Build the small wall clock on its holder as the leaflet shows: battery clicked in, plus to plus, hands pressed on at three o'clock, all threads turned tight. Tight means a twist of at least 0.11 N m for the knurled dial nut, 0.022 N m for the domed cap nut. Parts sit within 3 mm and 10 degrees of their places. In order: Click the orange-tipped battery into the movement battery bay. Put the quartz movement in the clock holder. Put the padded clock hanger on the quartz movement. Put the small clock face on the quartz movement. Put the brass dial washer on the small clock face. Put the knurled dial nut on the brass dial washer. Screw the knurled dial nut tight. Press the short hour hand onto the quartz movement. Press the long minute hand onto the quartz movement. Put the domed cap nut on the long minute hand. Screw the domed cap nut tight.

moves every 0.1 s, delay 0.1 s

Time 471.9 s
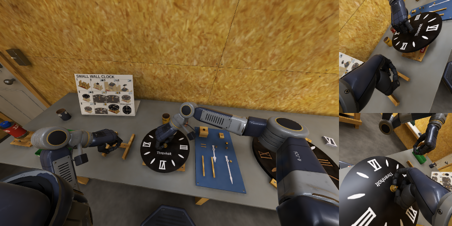C544 R495631324498600500404498470000t508537606i527557608m506545570r490542562l478541556e588573300 L438622314500600500432500426000t517460606i520449608m506456568r490459560l478460555e424631250

Rt507504498i496495497
Rt508504497i496495496
Rt509504497i496495496
Ri496495496
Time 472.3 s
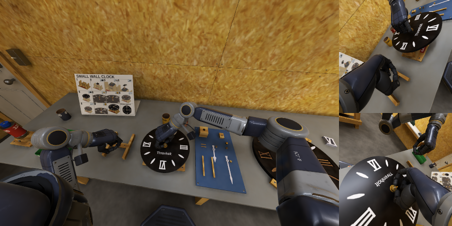C544 R495631324498600500404498470001t509536607i524558609m506545570r490542562l478541556e588573300 L438622314500600500432500426000t517460606i520449608m506456568r490459560l478460555e424631250

Rt508506497
Rt508507496
Rt504498499i499500500
Rt503498499i499503500
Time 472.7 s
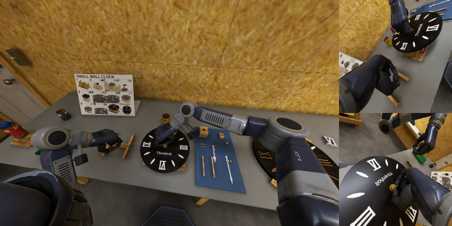C544 R495631324498600500404498470004t515534607i519560608m506545570r490542562l478541556e588573300 L438622313500600500432500426000t517460606i520449608m506456568r490459560l478460555e424631250

Rt502497499i499505500
Rt500498500i501504500
Rt495499500i505502500
Rt490501500i509498500
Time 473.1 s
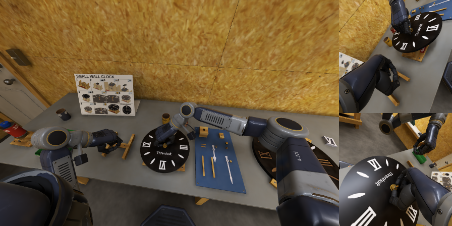C544 R495632324498600499405498470009t518530606i518564608m506545570r490542562l478541556e588573300 L438622313500600500432500426000t517460606i520449608m506456568r490459560l478460555e424631250

Rt488502500i510496500
Rt492503500i506495500
Rt499506500i501493499
Rt505509499i496491498
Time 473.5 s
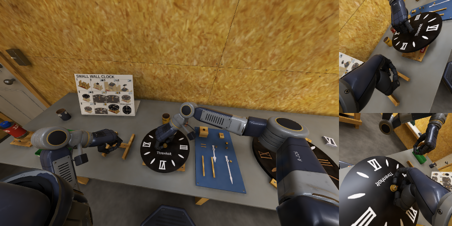C544 R495632324498600499405498470006t506532606i529561608m506545570r490542562l478541556e588573300 L438622314500600500432500426000t517460606i520449608m506456568r490459560l478460555e424631250

Rt507510498i495491497
Rt506505499
Rt506504498i496494497
Rt507504497i495494496
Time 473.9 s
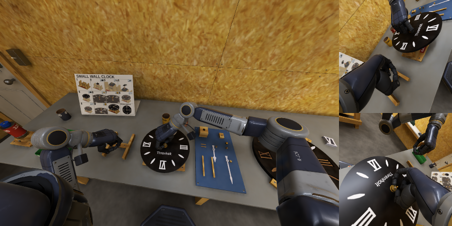C544 R495631324498600500404498470000t508537607i527557609m506545570r490542562l478541556e588573300 L438622314500600500432500426000t517460606i520449608m506456568r490459560l478460555e424631250

Ri495495496
Rt508504497i495495496
Rt509505497i496495496
Rt509506496i496494496
